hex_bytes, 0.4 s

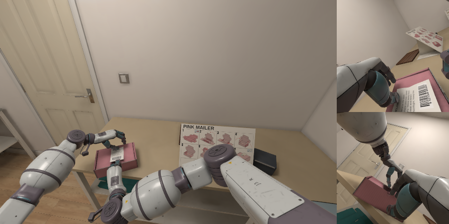R -280 667 460, -18 70 69, -19 -71 68, 32, tips 22 31 153, 30 84 155, 6 84 154. L -315 634 640, 37 89 28, -69 46 -56, 30, tips 22 -33 153, 30 -84 155, 6 -83 155. Base. Camera 1543, 0 52 86, 100 0 0

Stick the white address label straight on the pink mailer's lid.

818805956800800800BCE80080080080080080080080080088881A7C180080080096B7F28017FC800800800800800800800800800
